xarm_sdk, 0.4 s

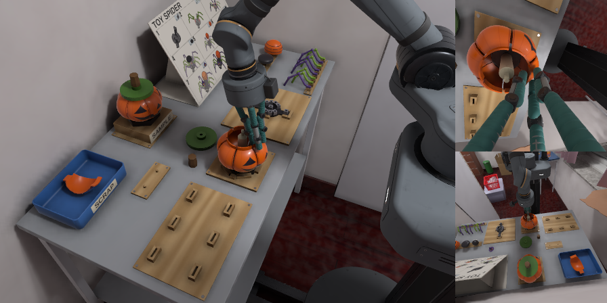R 460 -48 114, -24 0 -97, -50 -86 12, 16. Base. Camera 257 576 757, 29 -63 -72, -91 -42 0
arm.set_servo_cartesian([460.3, -48.5, 113.8, 172.9, 11.7, -31.4])
arm.set_gripper_position(104)
base.move(0.0, 0.0, 0.0)

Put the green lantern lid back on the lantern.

arm.set_servo_cartesian([467.0, -50.9, 160.4, 173.6, 10.6, -31.8])
arm.set_gripper_position(124)
base.move(0.1, 0.0, 0.0)
